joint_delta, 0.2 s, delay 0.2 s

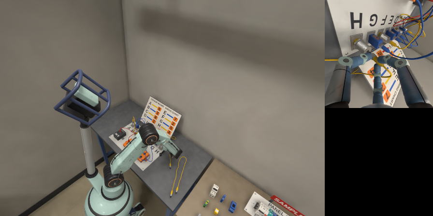R joints 25 27 114 70 68 -145, 460 6 98, 30 79 -54, 21 50 84, 18, tips 0 -27 146, 7 1 144, -16 4 147. Torso joints 262. Base. Camera -209 -497 1191, 60 48 -64, 67 -74 7

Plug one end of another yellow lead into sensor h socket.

R494510495505494496485t500500500i485500492m514498494
